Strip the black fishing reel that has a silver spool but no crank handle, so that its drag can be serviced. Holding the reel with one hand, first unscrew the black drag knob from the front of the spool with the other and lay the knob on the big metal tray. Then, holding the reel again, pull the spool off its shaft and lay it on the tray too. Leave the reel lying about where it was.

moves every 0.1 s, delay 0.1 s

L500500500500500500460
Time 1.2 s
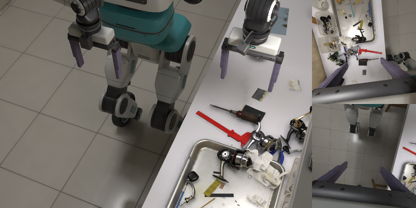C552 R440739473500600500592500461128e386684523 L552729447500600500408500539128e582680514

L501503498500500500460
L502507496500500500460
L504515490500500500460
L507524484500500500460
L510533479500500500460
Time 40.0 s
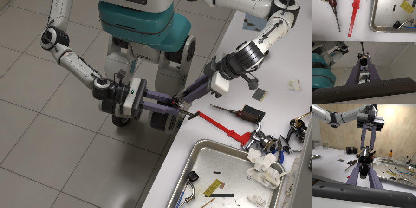C552 R504768457597513478478501403031e390757529 L510752455440579515487508401027e587716508

L502497499531458493500
L502498499522470495500
L501498499509487498500
hold
hold
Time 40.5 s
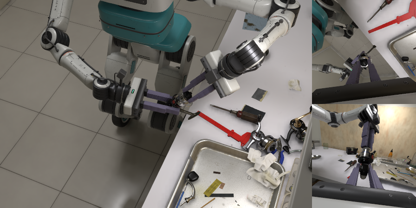C552 R504768457597512478478500403031e390757529 L510751455441579514544547423027e587715508

L500500500500500500500
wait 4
L501499500500500500513
hold
hold
hold
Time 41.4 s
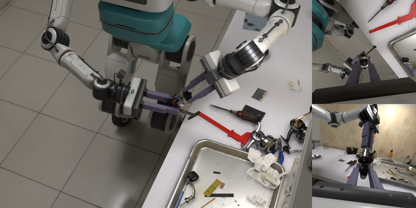C552 R504768457597512478478500402031e390757529 L510752455441579514545547424027e587715508

hold
hold
L500499500492511502500
L501499499479528505500
L501499499470539506500
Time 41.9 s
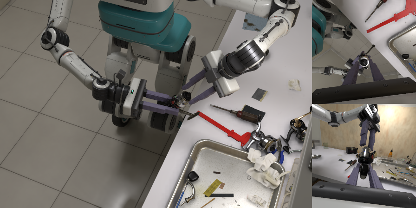C552 R504769457597512478478500403031e390757529 L510751455441579514533540415040e587715508

L500499500468541506500
L500499500468542507500
L500500500469543507500
L500501500469542506500
L500500500468542506500
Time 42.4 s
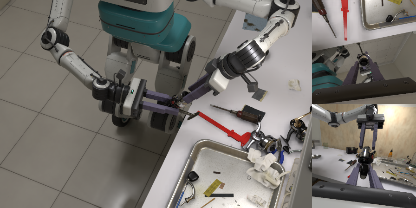C552 R504769457597512478478500403031e390757529 L510751455440579514456483412040e587716508

L500499501468542507500
L500500501468542507500
L500500500468542506500
L500500500468543506500
L500500500468543507500
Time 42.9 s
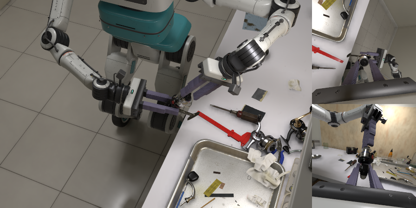C552 R504769457597512478478500403031e390757529 L510751455441579514420441492040e587715508

L500500500468542507500
L500500500468542506500
L500500500468542506500
L500500500468542506500
L500500501468542506500
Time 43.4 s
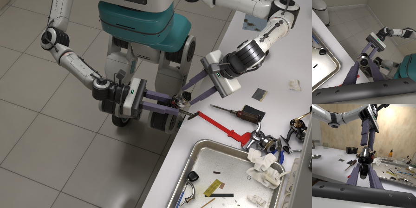C552 R504769457597512478478500403031e390757529 L510751455441579514453452574040e587717508

L500500501469542507500e500500499
L500501500469542507500
L499501500468542506500
L499501500468542506500
L499501500468542507500e500503501
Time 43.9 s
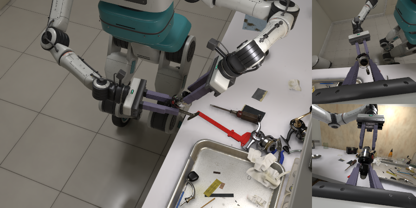C552 R504769457597512478478500403031e390757529 L510751455441579514531506595040e587718508

L499501500468542507500e500502500
L499501501468542506500
L499501500468543506500
L499501500468543507500
L499501500468542507500
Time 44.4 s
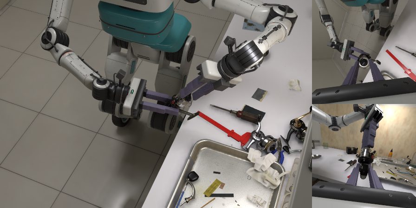C552 R504769457597512478478500403031e390757529 L509752455441579514581557515040e586722507

L500501501476532505500
L500500500489515502500
hold
L499500500500500500500
L500500500500500500460
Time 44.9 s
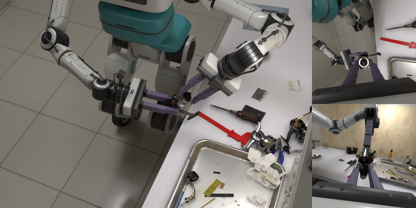C552 R504769457597512478478500403031e390757529 L509752455441579514573560469040e584728505

L500500500
hold
hold
hold
hold
L500500500507490499500
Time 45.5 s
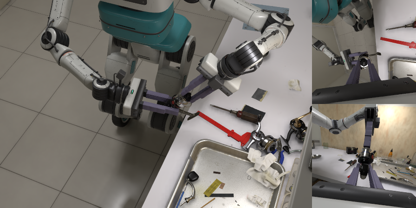C552 R504769457597513478478500403031e390757529 L509752455441579514573560469027e584728505

L500500500520473496500e506485506
L500500501529462494500
L500500500531459493500
L500500500531458493500
L500500500532458494500
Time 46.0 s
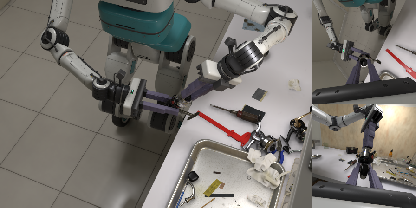C552 R504769457597513478478500402031e390757529 L509752455441579514579553531027e586722507

L500500500532458494500
L499500500531458493500
L499500500531458493500
L500500500532457493500
L500500499532457493500
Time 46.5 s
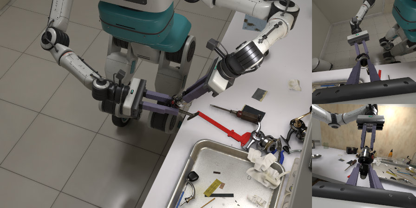C552 R503769457597512478478500402031e390757529 L509752455441579514527503596027e587717508

L499500499531458493500
L499500500531458493500
L500500500531458493500
L500500500531458493500
L500500499531457493500
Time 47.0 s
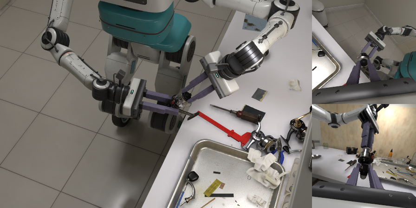C552 R503769457597512478478500403031e390757529 L509752455441579515456453577027e587717508

L500500499531457493500
L500501499531458493500
L500501499532458493500
L500501500532458493500
L500500500531458493500
